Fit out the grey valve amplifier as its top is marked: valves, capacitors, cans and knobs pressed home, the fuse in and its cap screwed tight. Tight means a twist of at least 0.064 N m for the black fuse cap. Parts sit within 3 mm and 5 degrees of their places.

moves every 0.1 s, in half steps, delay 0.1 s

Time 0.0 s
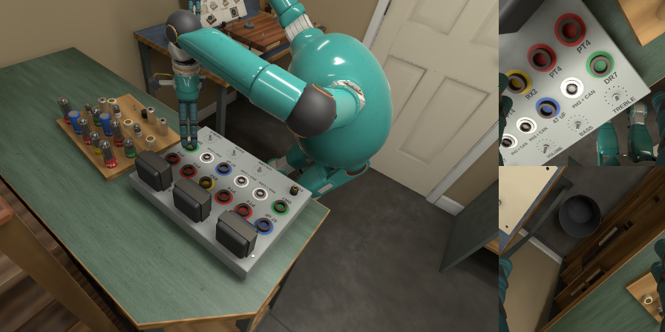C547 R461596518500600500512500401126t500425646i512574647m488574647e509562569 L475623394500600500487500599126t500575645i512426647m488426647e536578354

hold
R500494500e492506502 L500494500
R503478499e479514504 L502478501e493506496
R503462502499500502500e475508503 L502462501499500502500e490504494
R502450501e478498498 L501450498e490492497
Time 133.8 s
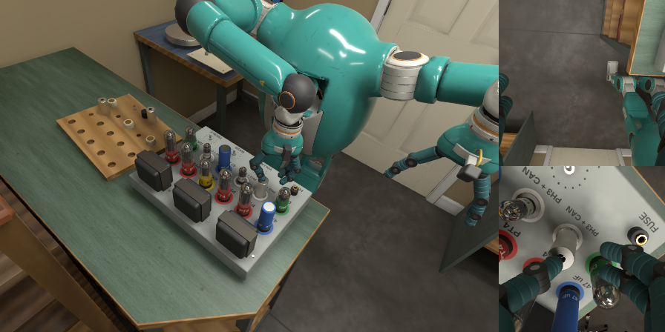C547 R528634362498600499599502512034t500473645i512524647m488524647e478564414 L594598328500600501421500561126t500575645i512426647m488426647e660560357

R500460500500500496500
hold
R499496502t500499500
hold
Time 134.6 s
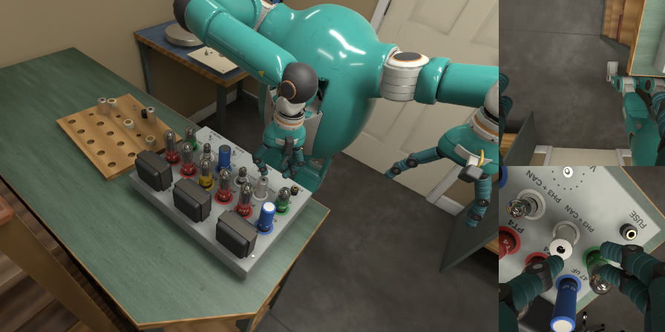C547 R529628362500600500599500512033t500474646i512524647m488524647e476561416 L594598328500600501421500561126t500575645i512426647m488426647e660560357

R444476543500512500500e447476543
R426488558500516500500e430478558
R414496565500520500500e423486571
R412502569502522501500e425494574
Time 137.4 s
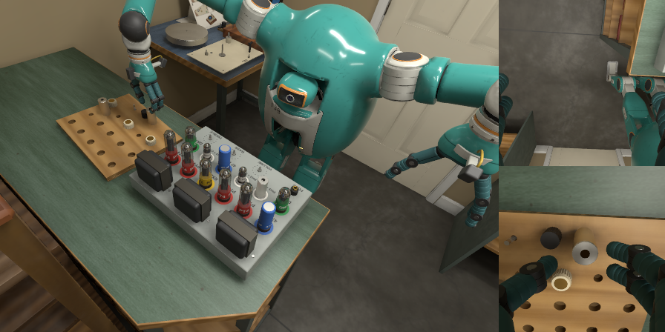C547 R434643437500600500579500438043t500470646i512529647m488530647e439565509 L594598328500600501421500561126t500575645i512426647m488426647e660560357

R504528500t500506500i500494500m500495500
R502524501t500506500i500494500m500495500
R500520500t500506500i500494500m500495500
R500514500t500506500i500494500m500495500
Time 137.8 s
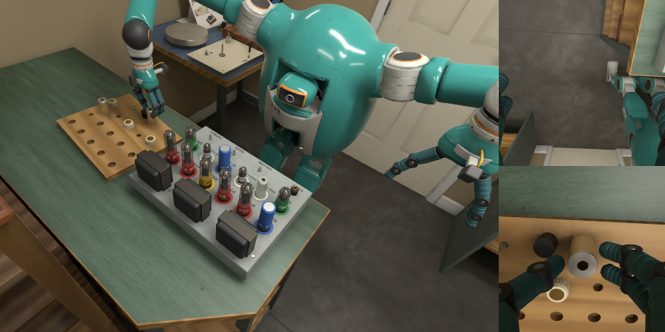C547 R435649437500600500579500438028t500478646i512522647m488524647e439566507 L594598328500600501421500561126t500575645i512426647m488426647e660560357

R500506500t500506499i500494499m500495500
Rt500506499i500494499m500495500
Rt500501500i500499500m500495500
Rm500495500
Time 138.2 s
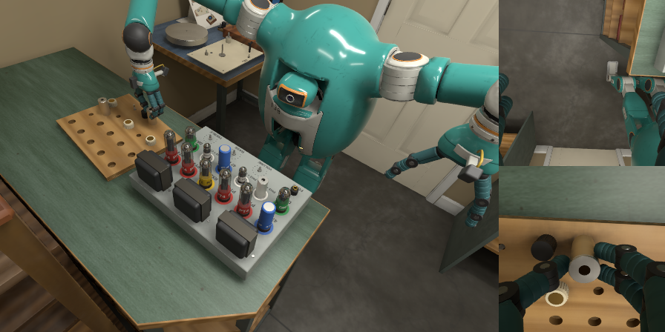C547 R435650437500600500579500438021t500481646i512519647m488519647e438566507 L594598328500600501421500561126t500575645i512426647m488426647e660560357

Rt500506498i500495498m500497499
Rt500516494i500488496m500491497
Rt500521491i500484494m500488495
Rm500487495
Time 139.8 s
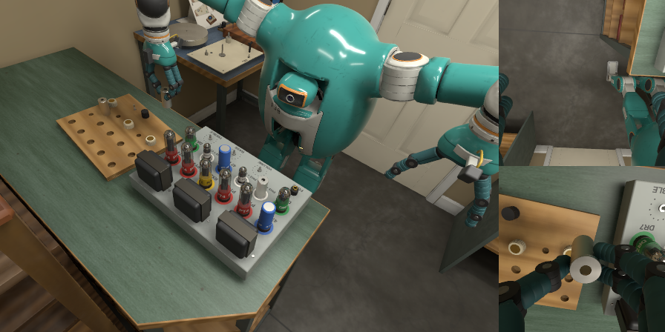C547 R457619418500600500589500455017t500483645i512518647m488517646e438557490 L594598328500600501421500561126t500575645i512426647m488426647e660560357

R581490430499478497500e504490404
R582488428499478497500e512486402
R582488428498478499500e519486402
R582490428498478499500e526488401
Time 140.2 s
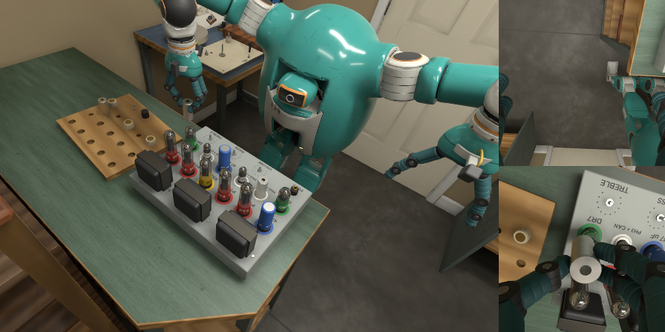C547 R475617402501600500595499470017t500483645i512518647m488517646e440554469 L594598328500600501421500561126t500575645i512426647m488426647e660560357

R584490426498478499500e532492400
R582486425498480499500e539492404
R581490430499480497500e545496408
R582492428499478497500e552496412
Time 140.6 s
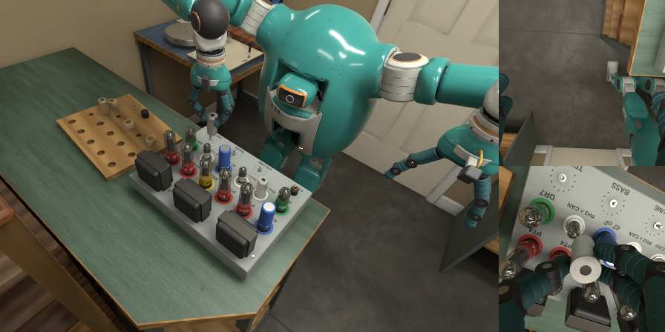C547 R492614386502600500599498485017t500483645i512518647m488517646e448553447 L594598328500600501421500561126t500575645i512426647m488426647e660560357

R581500430498478499500
R572522438498482499500t500519492i500483494m500486495
R559538449498484499500t500518492i500484494m500487495
R535548469498490499500t500519492i500483494m500486495
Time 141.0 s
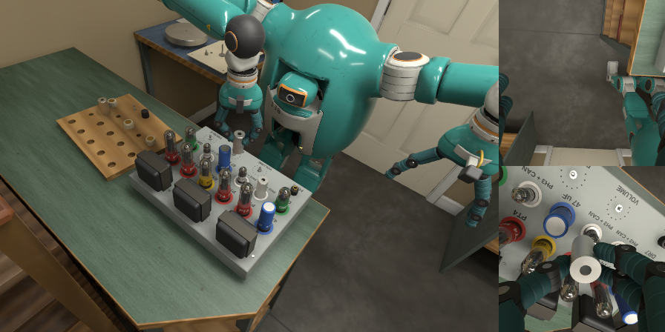C547 R508618373503600500600497500017t500483645i512518647m488517646e460555431 L595598328500600501421500561126t500575645i512426647m488426647e660560357

R512546488t500518492i500484494m500487495
R501530498
hold
hold
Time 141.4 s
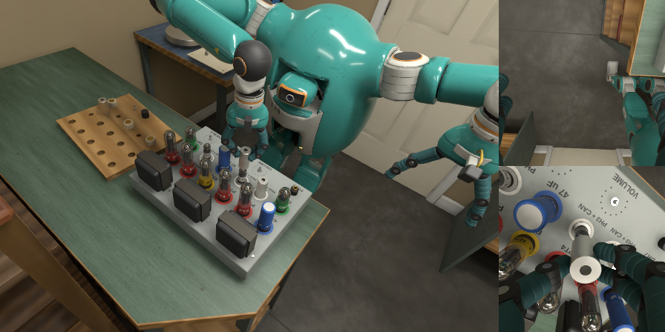C547 R510625371503600500600497501017t500483645i512518647m488517646e460559428 L594598328500600501421500561126t500575645i512426647m488426647e660560357

hold
R500506500e500496500
R498514499
R500524500
R500530500
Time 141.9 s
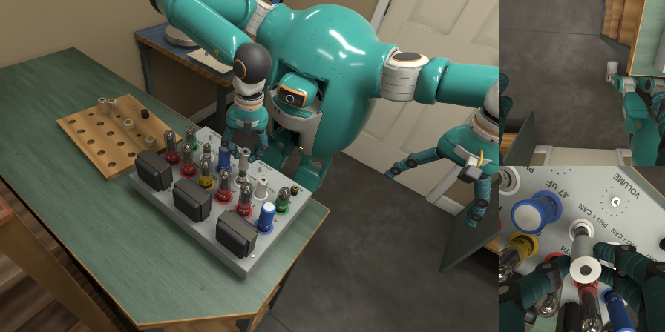C547 R509627371503600500600497501017t500483645i512518647m488517646e460560428 L594598328500600501421500561126t500575645i512426647m488426647e660560357

R500540500
R500544500
R500536500
R500528500
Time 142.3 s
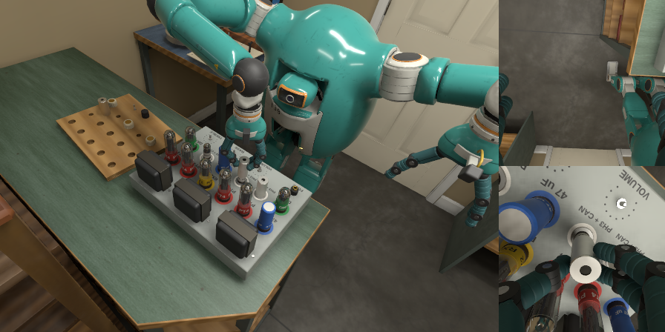C547 R510635371503600500600497501017t500483645i512518647m488517646e459565426 L594598328500600501421500561126t500575645i512426647m488426647e660560357

R500520500
R500516500
R500508500
hold
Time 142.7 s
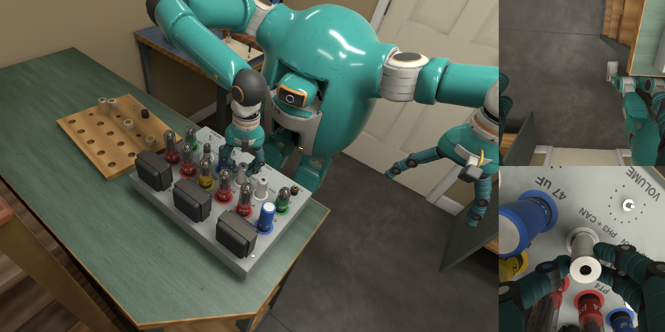C547 R510639371503600500600497501017t500483645i512518647m488517646e459566426 L594598328500600501421500561126t500575645i512426647m488426647e660560357

Rt500519492i500483494m500486495
Rt500517493i500484494m500487495
Rt500513495i500488496m500490496
Rt500505499i500496499m500497499
Rt500499500i500501500m500501500
R500500500t500498500i500502500m500502500
Rt500497500i500503500m500503500
R500496500t500496500i500504500m500504500
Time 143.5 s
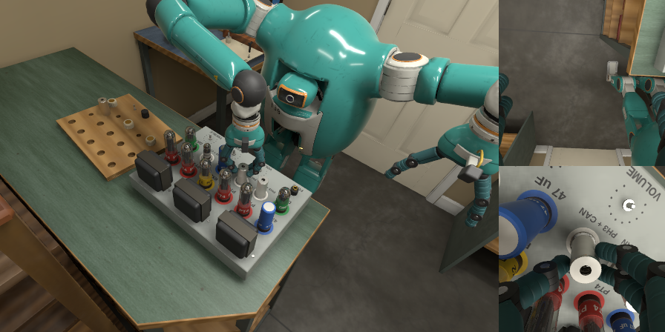C547 R510639371503600500600497501022t500481646i512521647m488520647e459566426 L594598328500600501421500561126t500575645i512426647m488426647e660560357

R500488500t500494500i500505500m500506500e503486502
R500474500501500503500i500503500m500504500
R504464500500500507500m500502500
R528472500
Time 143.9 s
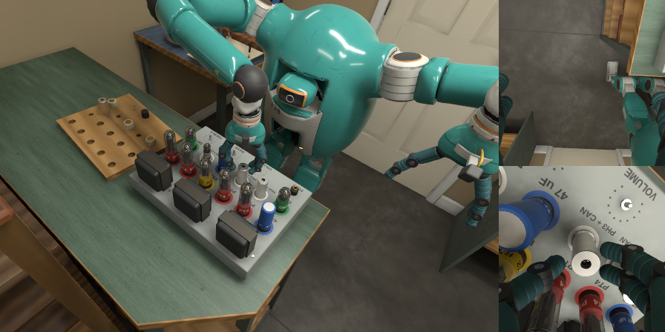C547 R510634371501600500600499501032t500475646i512525647m488524647e461562426 L594598328500600501421500561126t500575645i512426647m488426647e660560357

R547490500
R535510500
R514522499
R502530501
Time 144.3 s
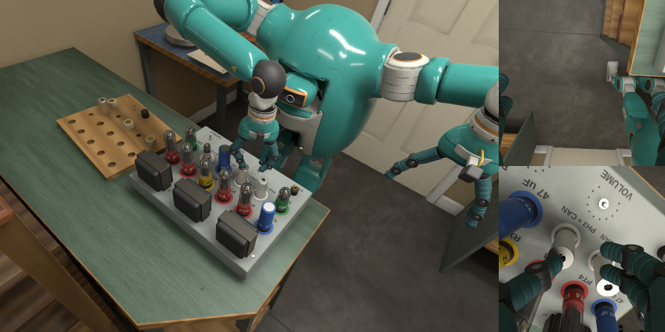C547 R516633371499600499600501501035t500473645i512525647m488524647e465561423 L595598328500600501421500561126t500575645i512426647m488426647e660560357

R502536501t500502500
R502534501
R503528499t500503501
R503496499
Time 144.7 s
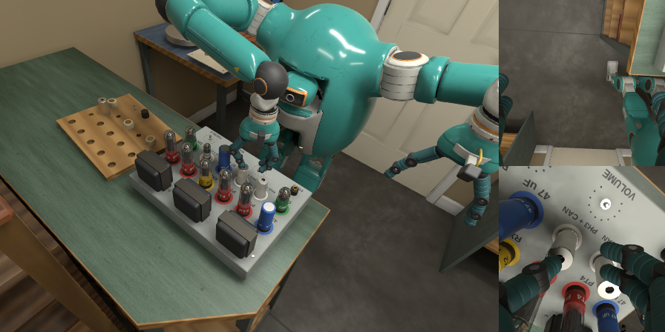C547 R516634371497600499600503501035t500473644i512525647m488524647e465562422 L594598329500600501421500561126t500575645i512426647m488426647e660560357

R503464499t500504502e496482511
R500460500
R499476502t500501500
Rt500499500
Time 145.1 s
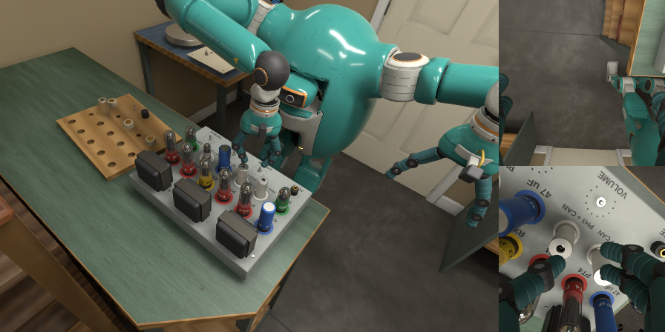C547 R516628371499600500600501501031t500476646i512525647m488524647e465559424 L595598328500600501421500561126t500575645i512426647m488426647e660560357

Rt500498499
hold
hold
R492480505t500493500i500506500m500506500
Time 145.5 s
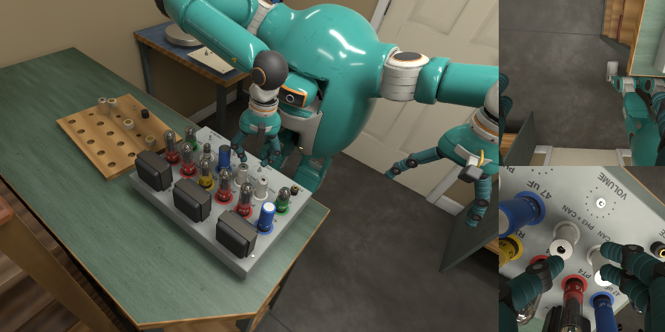C547 R516628371500600500600500501033t500475645i512525647m488524647e465559424 L594598328500600501421500561126t500575645i512426647m488426647e660560357

R478462513500504500500
R453464528500508500500
R428478543500512500500t500498500
R413494553500514500500e440492574
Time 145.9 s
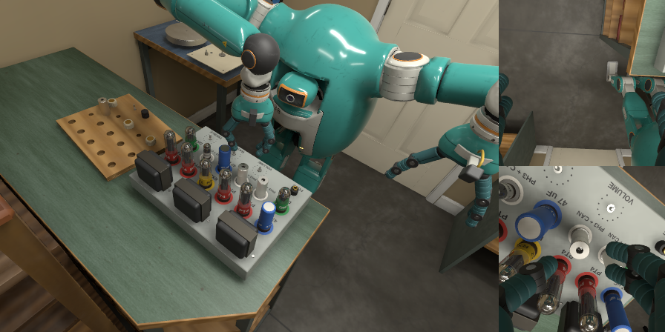C547 R507621377500600499600500496045t500468645i512530647m488530647e458556433 L595598328500600501421499561126t500575645i512426647m488426647e660560357

R407504554500514500500m500501500e442496577
R407510554502514501500e446504579
R407514554503514499500e449510581
R410510553500514500500e457510584
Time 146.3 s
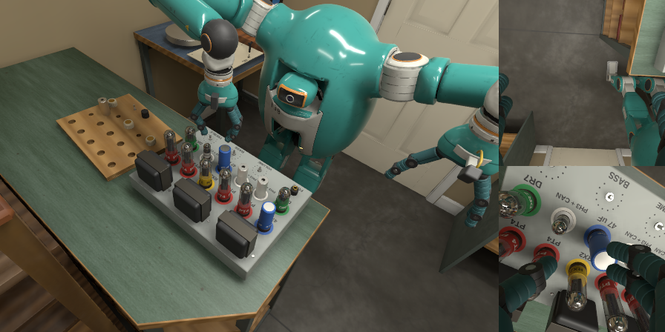C547 R487623389500600500599500486045t500468645i512531647m488531647e445556450 L594598328500600501421499561126t500575645i512426647m488426647e660560357

R409514555500516500500e463512585
R407510554500516500500e470510585
R410514553502514501500e477508582
R408514552502514501500
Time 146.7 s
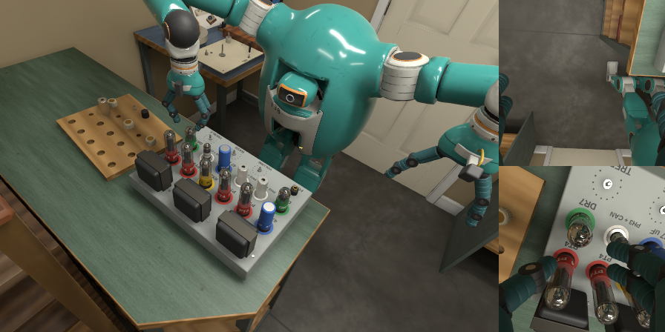C547 R467626401500600500597500474045t500468645i512531647m488531647e438559469 L594598328500600501421499561126t500575645i512426647m488426647e660560357

R408510552500514500500
R407514554500516500500
R407512554502516501500
R410512553502514501500
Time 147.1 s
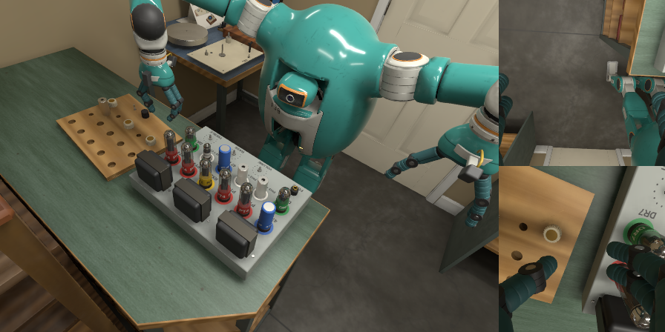C547 R447628413500600500593500464045t500468645i512531647m488531647e436561486 L594598328500600501421499561126t500575645i512426647m488426647e660560357

R410512553500514500500e504504560
R407512554500514500500
R407512554499516502500
R407514554502516501500
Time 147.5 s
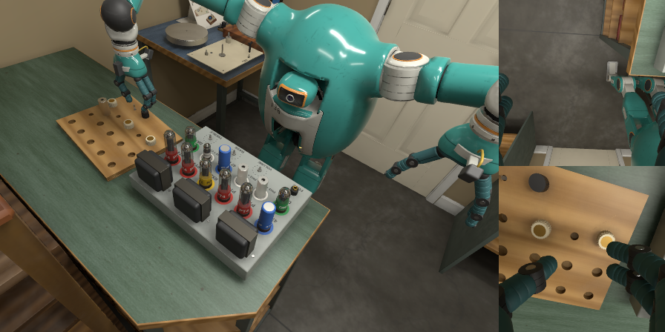C547 R428631424501600500589499454045t500468645i512531647m488531647e437563498 L594598328500600501421499561126t500575645i512426647m488426647e660560357

R405512553502514501500
R408514552500514500500
R410516553499514502500
R414524551499514502500
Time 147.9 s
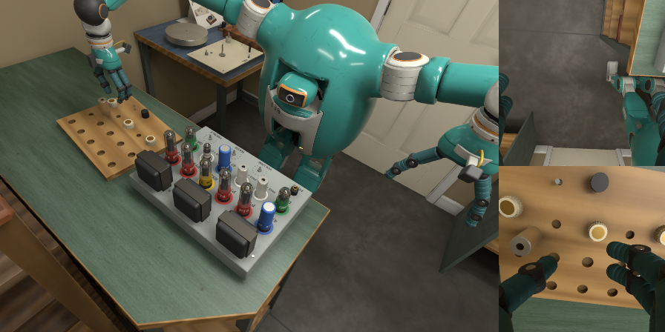C547 R407634436501600500583499444045t500468645i512531647m488531647e438565503 L594598328500600501421499561126t500575645i512426647m488426647e660560357

R421532546500514500500e497508501
R444538532502510501500e497506493
R469536517
R489524507
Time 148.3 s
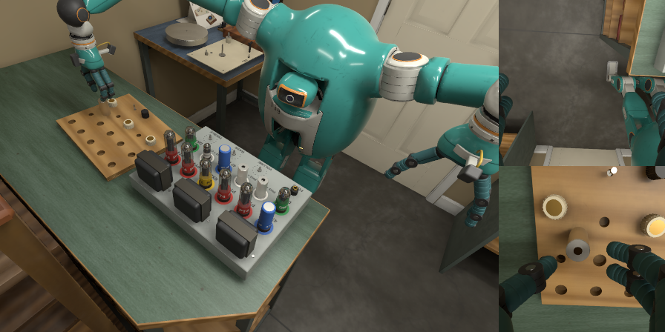C547 R395641444500600500579500439045t500468645i512531647m488531647e437567503 L594598328500600501421500561126t500575645i512426647m488426647e660560357

hold
hold
hold
hold
R501512498t500504500i500495500m500496500
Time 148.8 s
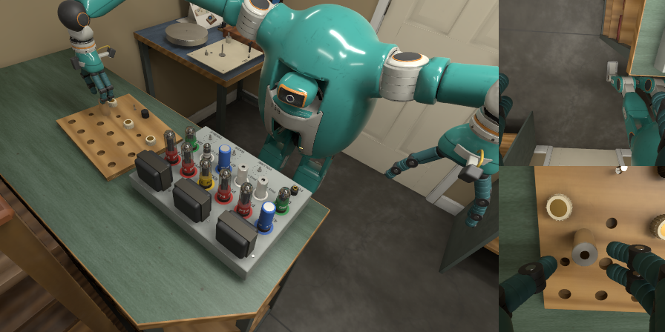C547 R395643444500600500579500439045t500468645i512531647m488531647e437568503 L594598328500600501421500561126t500575645i512426647m488426647e660560357

R502524497t500505500i500494500m500495500
R502528497t500505500m500495500
R500522500t500505500i500494500m500495500
R500518500t500505500i500494500m500495500
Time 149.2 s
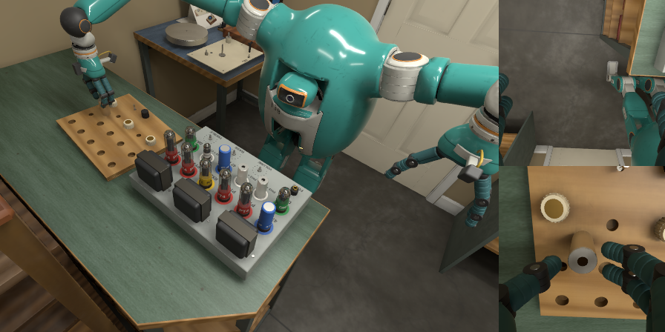C547 R395648444500600500579500439034t500474645i512525647m488526647e436569502 L594598328500600501421500561126t500575645i512426647m488426647e660560357

R500514500t500505500i500494500m500495500
Rt500505500i500494500m500495500
Rt500505500i500494500m500495500
Rt500505500i500494500m500495500
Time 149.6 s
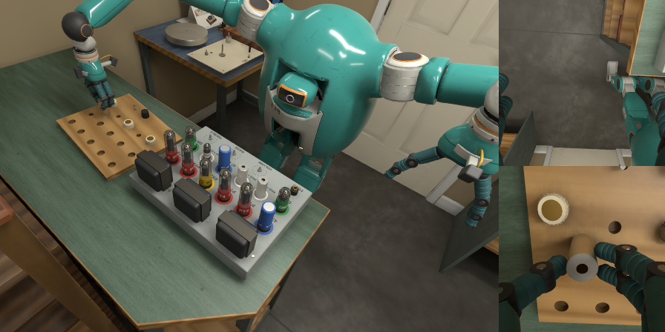C547 R395649444500600500579500439023t500479646i512519647m488520647e436570502 L594598328500600501421500561126t500575645i512426647m488426647e660560357

Rt500499500i500499499m500495500
Rt500499500m500495500
Rm500495500
Rm500495500
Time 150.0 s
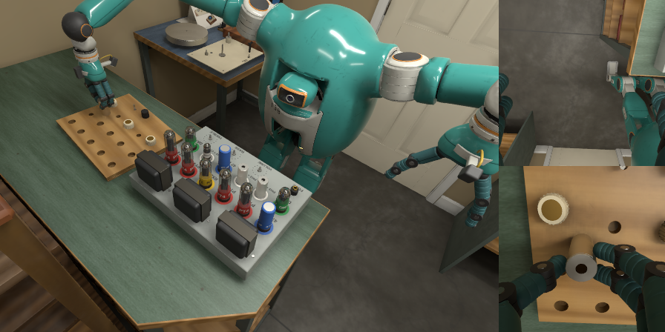C547 R395649444500600500579500439021t500478646i512518647m488515647e436570502 L594598328500600501421500561126t500575645i512426647m488426647e660560357

Rt500506498i500495499m500497499
R500496500t500516494i500488496m500490496
R503478499t500525489i500482493m500484492
R509456496m500484492
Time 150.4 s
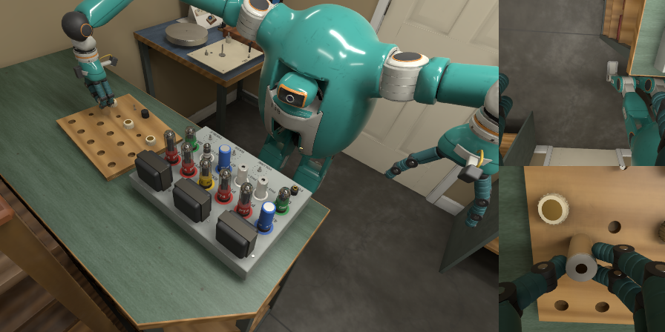C547 R395648443500600500579500439017t500481645i512517646m488513646e436569502 L594598328500600501421500561126t500575645i512426647m488426647e660560357

R531442483500494500500t500517493i500486494m500488494
R553440469500486500500m500489495
R571448459500480500500
R582460453501480498500
